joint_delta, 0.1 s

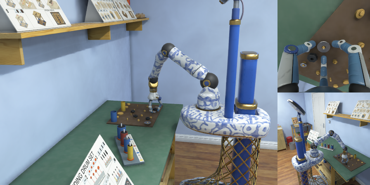R joints 16 52 -22 97 29 37 -68, 474 -257 35, 0 0 -100, 97 24 0, 49, tips 0 -33 146, 28 16 147, -28 16 146. Torso joints 532. Base. Camera 43 1728 772, 26 -93 -28, -97 -26 -3

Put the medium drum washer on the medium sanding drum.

R503507503498502495498499t500501500i500500500m500500500
